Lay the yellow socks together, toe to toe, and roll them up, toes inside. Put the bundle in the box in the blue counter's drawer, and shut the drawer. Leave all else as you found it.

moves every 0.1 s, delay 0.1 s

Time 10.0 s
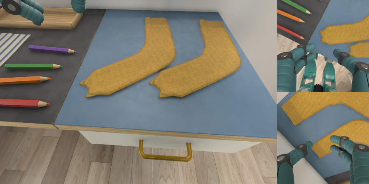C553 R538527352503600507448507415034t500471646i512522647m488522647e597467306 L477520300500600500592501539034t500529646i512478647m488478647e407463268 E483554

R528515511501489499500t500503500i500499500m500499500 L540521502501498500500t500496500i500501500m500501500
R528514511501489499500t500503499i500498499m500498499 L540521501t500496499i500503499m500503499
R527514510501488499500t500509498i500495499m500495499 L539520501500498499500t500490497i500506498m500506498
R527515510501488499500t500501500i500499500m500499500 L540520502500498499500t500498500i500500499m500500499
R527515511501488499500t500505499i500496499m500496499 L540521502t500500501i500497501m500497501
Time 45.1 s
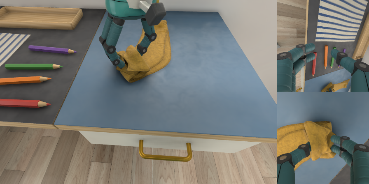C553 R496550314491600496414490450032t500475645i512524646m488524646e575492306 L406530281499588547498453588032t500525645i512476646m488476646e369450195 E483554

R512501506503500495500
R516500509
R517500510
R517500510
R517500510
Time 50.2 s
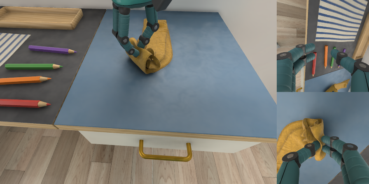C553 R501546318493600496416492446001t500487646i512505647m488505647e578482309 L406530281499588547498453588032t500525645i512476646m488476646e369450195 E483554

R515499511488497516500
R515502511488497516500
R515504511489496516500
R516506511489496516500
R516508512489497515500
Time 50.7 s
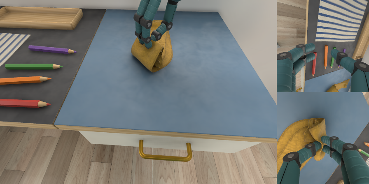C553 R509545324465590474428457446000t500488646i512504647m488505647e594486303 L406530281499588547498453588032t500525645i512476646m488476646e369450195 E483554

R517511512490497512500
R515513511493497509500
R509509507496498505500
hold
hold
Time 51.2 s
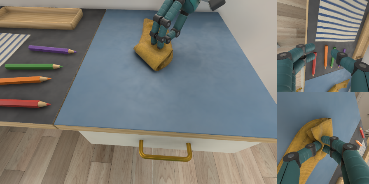C553 R516550329450576459441435451000t500489645i512504647m488505647e595493299 L406530281499588547498453588032t500525645i512476646m488476646e369450195 E483554

hold
R500499500i500489494m500487493
R499498499t500509496i500496497m500495496
R499498499t500496499i500509499m500509499
R500498500t500487500i500518500m500518499
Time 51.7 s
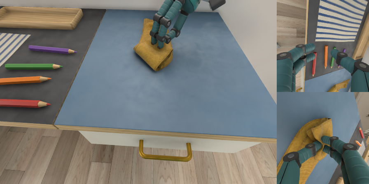C553 R516550329450576459441435451000t500489645i512505647m488505647e595493299 L406530281499588547498453588032t500525645i512476646m488476646e369450195 E483554

R502498502501500499500t500485501i500519500m500519500
R504497503503500497500t500488501
R506496505505500494500t500495500i500507500m500506500
R508494507507500492500t500499500i500502500e504484505
R508491507508500491500
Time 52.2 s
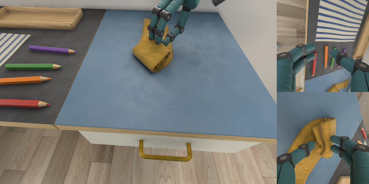C553 R517548330454580462438440449033t500474646i512524646m488525647e596491300 L406530281499588547498453588032t500525645i512476646m488476646e369450195 E483554

R507488506509500489500
R502484501510500487500
R496481497512500485500
R492484493514500484500
R489490490514500483500
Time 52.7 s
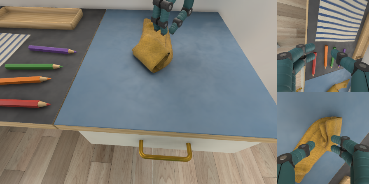C553 R520541332473594478428466440032t500475646i512524646m488524646e597480303 L406530281499588547498453588032t500525645i512476646m488476646e369450195 E483554

R486495488513500484500
R486498488513500484500
R486499488514500484500
R486499488514500484500
R488500490511500486500
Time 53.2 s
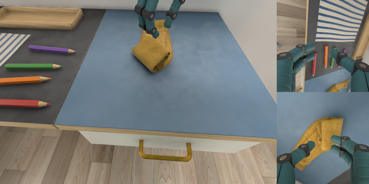C553 R514539327503600504423505436032t500475646i512524646m488524646e584475309 L406530281499588547498453588032t500525645i512476646m488476646e369450195 E483554

R491500492508500489500
R495500496505500494500
hold
hold
R494508496501502499500
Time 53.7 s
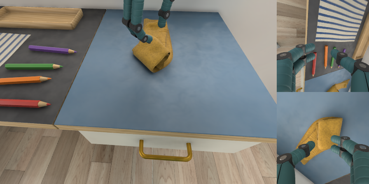C553 R510538324520597517425526439032t500475646i512524646m488524646e573474312 L406530281499588547498453588032t500525645i512476646m488476646e369450195 E483554

R488517492502504497500
R485522490503505496500
R485523491503505496500
R491521494502503497500
R498518499501501498500
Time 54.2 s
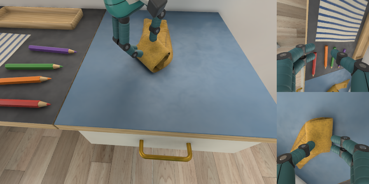C553 R504547320526595519423532445032t500475646i512524646m488524646e563480311 L406530281499588547498453588032t500525645i512476646m488476646e369450195 E483554

R502516502
R503514502
R502508501
hold
hold
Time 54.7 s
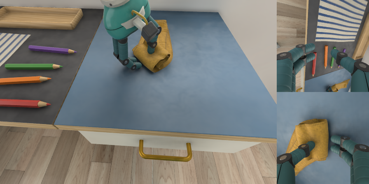C553 R504554320528594520423534446032t500475646i512524646m488524646e561484310 L406530281499588547498453588032t500525645i512476646m488476646e369450195 E483554

Rt500501500
Rt500505500i500495500m500495500
R501501501
R501502501t500505500
R501502501t500505500i500495500m500495500
R501502501t500505500i500495500m500495500
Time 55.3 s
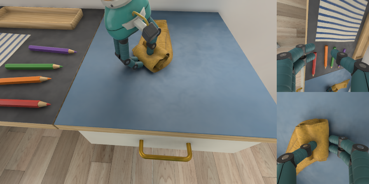C553 R505555321528594520423534446024t500479646i512520646m488520646e561484310 L406530281499588547498453588032t500525645i512476646m488476646e369450195 E483554

Rt500505500
R501502500t500506500i500495500m500495500
R501502500t500506499i500495500m500495500
R501503500t500502499i500495500m500495500
R501503501i500495500m500495500
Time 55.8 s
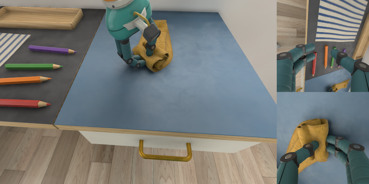C553 R505555321528594520423534446013t500483646i512514647m488514647e562484310 L406530281499588547498453588032t500525645i512476646m488476646e369450195 E483554

R502503501i500495500m500495500
R502503499t500501500i500494500m500494500
R499500488499501502500i500494500m500494500
R495498475498501503500i500493499m500493499e501501500
R491495462496500505500t500501499i500493499m500493499
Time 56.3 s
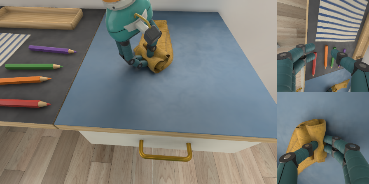C553 R505555318526595519422533446009t500481646i512508648m488508647e562485309 L406530281499588547498453588032t500525645i512476646m488476646e369450195 E483554

R488492455495499506500i500493499m500493499
R490485462493498508500t500505499i500497499m500497499
R494478476492496511500t500511497i500494497m500495497
R500477496490493512500t500516494i500491495m500491495
R505481512488488511500t500517493i500489494m500489494
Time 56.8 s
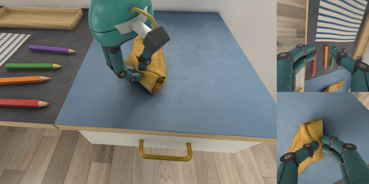C553 R500547301511599509422514440002t500484646i512503647m488503646e565485309 L406530281499588547498453588032t500525645i512476646m488476646e369450195 E483554

R506486520488485510500
R506490520489484510500
R505493519489484509500
R505494519489484509500
R505496519489484508500
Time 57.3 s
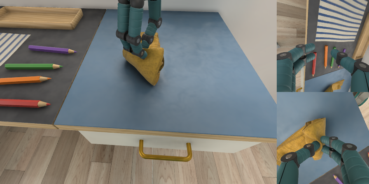C553 R503541310493599489441487420000t500486645i512503646m488503646e580481309 L406530281499588547498453588032t500525645i512476646m488476646e369450195 E483554

R506499520489483507500
R505502520489483506500
R505505520489482504500
R505507520489482504500
R505508522489482503500
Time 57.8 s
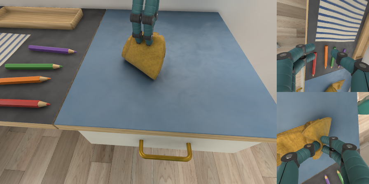C553 R506541320490593465471463412000t500486645i512503646m488503646e580482309 L406530281499588547498453588032t500525645i512476646m488476646e369450195 E483554

R505511524490482503500
R505514525490482502500
R506516524491485501500
R505514520494488500500
R503509511497493500500
